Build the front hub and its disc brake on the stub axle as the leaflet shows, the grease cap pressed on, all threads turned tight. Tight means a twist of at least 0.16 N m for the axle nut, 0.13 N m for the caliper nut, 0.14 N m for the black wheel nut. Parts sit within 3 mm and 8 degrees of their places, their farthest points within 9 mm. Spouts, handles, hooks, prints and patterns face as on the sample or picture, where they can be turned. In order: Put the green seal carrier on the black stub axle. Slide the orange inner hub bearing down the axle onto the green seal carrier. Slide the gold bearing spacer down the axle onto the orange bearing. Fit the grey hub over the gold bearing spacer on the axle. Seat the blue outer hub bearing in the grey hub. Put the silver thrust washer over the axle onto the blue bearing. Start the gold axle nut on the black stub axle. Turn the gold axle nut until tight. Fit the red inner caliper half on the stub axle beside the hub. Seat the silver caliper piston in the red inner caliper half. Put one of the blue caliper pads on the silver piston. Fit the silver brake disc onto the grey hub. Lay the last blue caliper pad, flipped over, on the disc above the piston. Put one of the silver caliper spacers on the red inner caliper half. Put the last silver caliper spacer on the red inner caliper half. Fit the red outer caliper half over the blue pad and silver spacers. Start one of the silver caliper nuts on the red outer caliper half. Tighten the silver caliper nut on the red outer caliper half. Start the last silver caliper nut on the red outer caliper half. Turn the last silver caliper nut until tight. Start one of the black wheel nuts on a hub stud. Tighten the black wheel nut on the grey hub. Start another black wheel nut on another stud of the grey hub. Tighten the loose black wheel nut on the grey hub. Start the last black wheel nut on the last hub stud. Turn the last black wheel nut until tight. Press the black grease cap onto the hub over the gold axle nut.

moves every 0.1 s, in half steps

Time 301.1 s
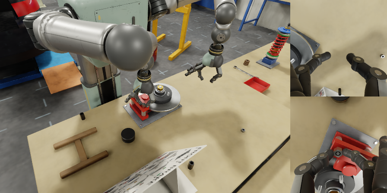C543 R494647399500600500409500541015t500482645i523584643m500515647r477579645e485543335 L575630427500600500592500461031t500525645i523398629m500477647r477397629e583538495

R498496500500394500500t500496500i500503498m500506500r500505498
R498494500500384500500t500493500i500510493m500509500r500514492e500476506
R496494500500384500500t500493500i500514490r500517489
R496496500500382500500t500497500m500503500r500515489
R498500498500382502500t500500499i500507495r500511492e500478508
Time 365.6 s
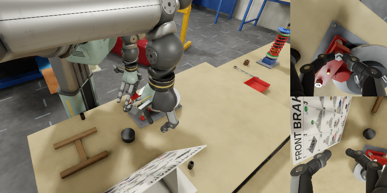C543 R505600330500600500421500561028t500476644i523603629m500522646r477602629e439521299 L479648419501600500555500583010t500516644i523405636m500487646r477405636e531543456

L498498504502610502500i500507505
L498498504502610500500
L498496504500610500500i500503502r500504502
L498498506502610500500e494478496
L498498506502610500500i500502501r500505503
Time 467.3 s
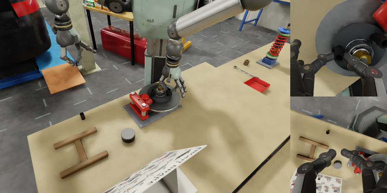C543 R417600415500600500553500585008t500486645i523602629m500512647r477602630e382520479 L527645424500600499407500537012t500517644i523421645m500487646r477419644e579528398

L506498506502538500500
L506498506500520500500
L506498504500506500500
hold
hold
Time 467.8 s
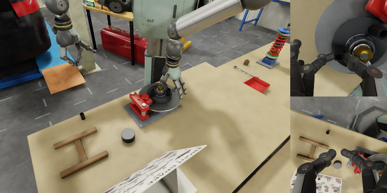C543 R417600416501600500553500585008t500486645i523602629m500512647r477602630e382520479 L527645424499600500415500553013t500517644i523421645m500486646r477420645e579527398

R502508498500502500500t500497500m500503500 Lt500488495m500518492
R502522490500504500500t500493500m500507500 L506496504t500499500m500502500
R500542480500508500500t500490500m500510500 Lt500501500m500499500
R499562470500510500500t500491500m500509500
R497582462500512502500 Lt500500499m500499499
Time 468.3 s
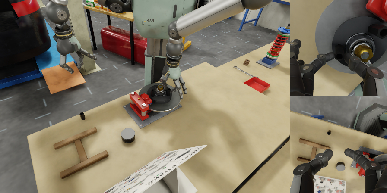C543 R416609411501600500558500582025t500478645i523602629m500521647r477602630e382522474 L527645424500600500415500553017t500520645i523421645m500485646r477420645e579527398

R495594456500514502500
R497600456498516500500e509540440 Lt500503499m500496500
R497602460498514500500e503562444 L502496504t500504500i500488494m500494501r500489494
R497606472498510500500e497576456 L502486504t500505500i500484490r500487492
R500606486498506500500e499574464 L506474500500494500500t500503500i500484489r500489493
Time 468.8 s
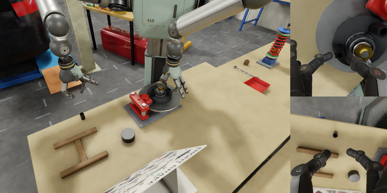C543 R415637400500600501568499574031t500475645i523602629m500524647r477602630e383535459 L527644424500600500415500553026t500523644i523412640m500480647r477410640e579526399

R502594494e499568474 L526462493500474500500t500500501i500488491m500498500r500489491e538468515
R502578498e502556480 L546458487500452500500i500491493r500489491e565466520
R502554502e502538488 L564472480500436500500t500499500
R504532502e504526490 L573484476498426500500i500497497
R504514502e502512496 L573490476498422500500r500495495
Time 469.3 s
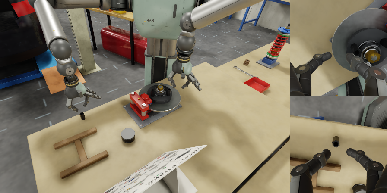C543 R415656399500600500568500573031t500475645i523602629m500524647r477602630e383548455 L540636420500600500400500510028t500524645i523399630m500478647r477402633e597520404

Re502506498 L573490476500420500500e601522528
R500496502500502500500 L573490476500422500500e605534532
L573492476498422500500
R502498502500500500500 L573492476498422500500
L573490476498422500500r500496496
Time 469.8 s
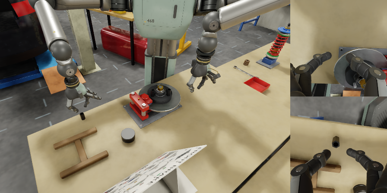C543 R415657399500600500569500572031t500475645i523602629m500524647r477602630e383549455 L559634412499600500421499439028t500524645i523398629m500478647r477402633e624526414

L571490476500424498500
L571490476500422498500e561512551
L573490476498422500500r500494494e559514557
L571490476498422500500
L571490476500422500500r500496496
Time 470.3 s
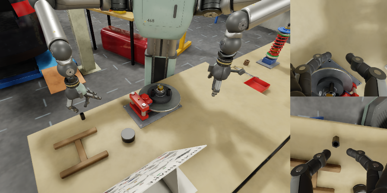C543 R415656399500600500569500573031t500475645i523602629m500524647r477602630e383548455 L579631405499600500483500402028t500524645i523398629m500478647r477401633e643532430

L568492478500426498500r500496496
L552494483498444498500
L534494489498462498500r500496496
L518496496500482498500
hold
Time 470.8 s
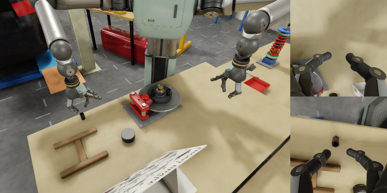C543 R415656399500600500569500573031t500475645i523602629m500524647r477602630e383548455 L591630401499600500529500404028t500524645i523398629m500478647r477402633e650537438

L500498502500500500500
Lr500496496
R500500502
R496506498
R492514496500502500500
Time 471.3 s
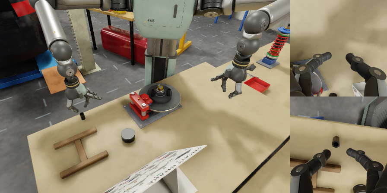C543 R414657398500600500569500573031t500475645i523602629m500524647r477602630e383549455 L591630401499600500529500404028t500524645i523398629m500478647r477402633e650537439

R492524496 Lr500494494
R494530498500502500500
R498532500e500530494 Lr500496496
R500530502 Lr500496496
R500524504
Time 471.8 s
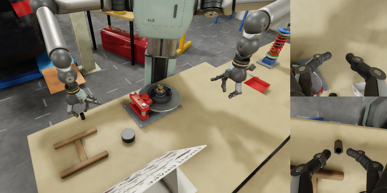C543 R413665397500600501570500572031t500475645i523602629m500524647r477602630e384554453 L591630401499600500529500404028t500524645i523398629m500478647r477402633e650537438

R500514502t500502500m500498500 Lr500496496
R500506502t500506500m500495500
Rt500509500m500492500
Rt500506500
Rt500506500m500495500 Lr500496496
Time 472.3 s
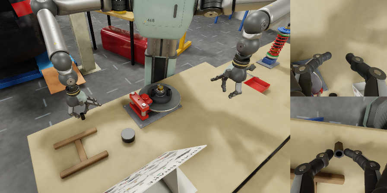C543 R413667397500600500570500572018t500482645i523602629m500517647r477602630e384555453 L591630401499600500529500404028t500524645i523398629m500478647r477402633e650537438

Rt500505500m500495500
Rt500505498i500499501m500493497
Rt500509496i500496504m500486494r500497502
Rt500512494i500494505m500480491r500494505 Lr500496496
R502494502i500494505m500481492r500492506
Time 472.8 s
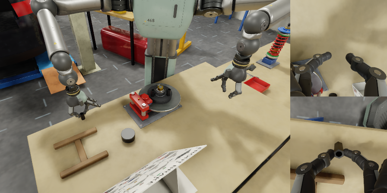C543 R413667397500600500570500572014t500484645i523598633m500515646r477595635e384555453 L591630401499600500529500404028t500524645i523398629m500478647r477402633e650537438

R502490502t500512495i500494505m500480492r500494504
R500484502i500494505r500496502
R502478504500498500500i500493505 Lr500496496
R512466512500488500500
R527458521500476500500m500480491r500503498
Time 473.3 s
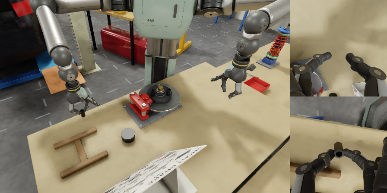C543 R415661399500600500565500576013t500484644i523589640m500515647r477585642e383553454 L591630401499600500529500404028t500524645i523398629m500478647r477403634e650537438

R549462539500456500500i500497502
R569470552500436500500i500496502
R582476562500426500500 Lr500496496
R584476564500424498500e508482488
R586476564500422498500i500496502
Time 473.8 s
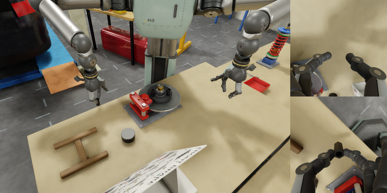C543 R435654413500600500509500600013t500484644i523585642m500515646r477586642e383549455 L591630401499600500529500404028t500524645i523398629m500478647r477403634e650537438

R587474560500422500500
R589476558502420500500 Lr500496497
R589474554502420500500i500497501e545482441
R591476550502422498500e558476433
R593476546500422498500i500497501e568480428 Lr500496496
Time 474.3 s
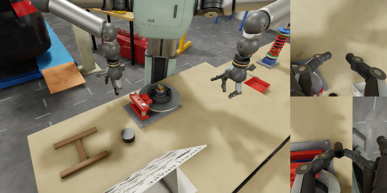C543 R460648428500600500439500579013t500484644i523580644m500515646r477586642e393544441 L591630401499600500529500404028t500524645i523398629m500478647r477401632e650537438

R595476542500422498500e582482424
R597476538502422500500 Lr500496497
R599474532502422500500 Lr500498498
R601476528500424498500 Lr500497497
R603476526500422498500
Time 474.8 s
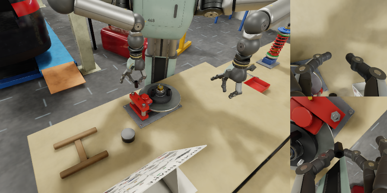C543 R487641437500600500401500517013t500484644i523578645m500515646r477586642e420539421 L592630401499600500529500404028t500524645i523398629m500478647r477398630e650537438

R603476524500422498500e619478459
R601476522500426498500
R592478520502430500500
R576486518502440500500
R558496515500454498500
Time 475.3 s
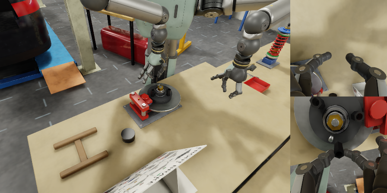C543 R512637442499600500411500454013t500484644i523578645m500515646r477586642e451534413 L592630401499600500529500404028t500524645i523398629m500478647r477398629e650537438

R534506509500472498500
R514510506500488498500
R502508502
hold
hold
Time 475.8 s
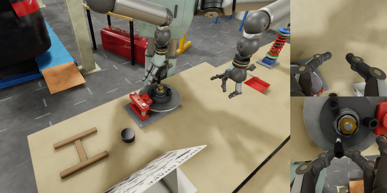C543 R515638442500600500416501446013t500484644i523578645m500515646r477586642e456536412 L591630401499600500529500404028t500524645i523398629m500478647r477398629e650537438

hold
hold
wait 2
R496500502
hold
hold
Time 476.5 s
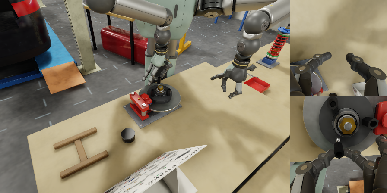C543 R515639442500600500416501446013t500484644i523578645m500515646r477586642e456536412 L592630401499600500529500404028t500524645i523398629m500478647r477398629e650537438

hold
R500500502496500504500
R504504502492500506500
R504508502
R500510502
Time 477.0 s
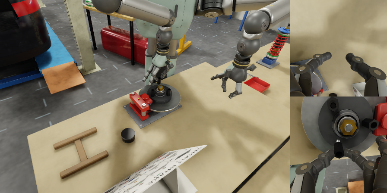C543 R516640442497600497416496446013t500484644i523578645m500515646r477586642e461536412 L592630401499600500529500404028t500524645i523398629m500478647r477398629e650537438

R496510502498500500500
R496512502
R498512504
R500512502
R500510502
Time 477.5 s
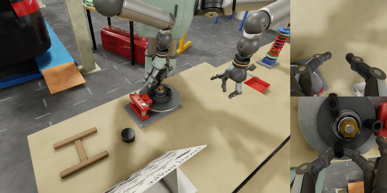C543 R516644442497600496416496446013t500484644i523578645m500515646r477586642e462538412 L592630401499600500529500404028t500524645i523398629m500478647r477398629e650537438

R498510504
hold
hold
R496498502504546496500
R496496500506594494500
